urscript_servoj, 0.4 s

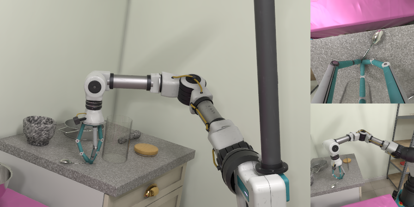R joints -15 115 22 79 -68 88 -107, 547 -527 12, -6 -2 -100, 27 -96 0, 2, tips 0 -10 199, 5 3 199, -4 3 199. Torso joints 172. Base. Camera 585 1297 713, -13 -96 -24, -98 10 15
servoj([-0.2650, 2.0122, 0.3822, 1.3713, -1.1862, 1.5415, -1.8607])
rq_move(253)
set_thumb([0.000, -0.010, 0.199])
set_index([0.005, 0.003, 0.199])
set_middle([-0.004, 0.003, 0.199])
set_torso([0.172])
set_base([0.000, 0.000, 0.0000])

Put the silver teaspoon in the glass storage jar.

servoj([-0.2402, 2.0281, 0.3856, 1.3540, -1.1735, 1.5786, -1.8690])
rq_move(255)
set_thumb([0.000, -0.003, 0.197])
set_index([-0.005, -0.003, 0.195])
set_middle([0.007, -0.004, 0.194])
set_base([0.000, 0.000, 0.0005])
